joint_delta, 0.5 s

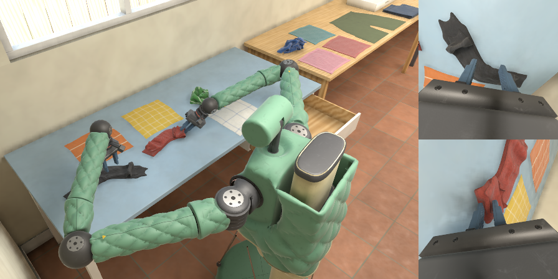R joints 104 61 -110 131 -114 39 -55, 677 -143 829, 48 52 -71, 49 51 71, 19. L joints 97 63 -82 115 98 -101 57, 679 340 932, 0 0 -100, -7 100 0, 50. Torso joints 459. Base. Camera -353 895 2031, 48 -58 -66, -78 -63 -1

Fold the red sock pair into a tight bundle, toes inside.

R492501500501484498505487
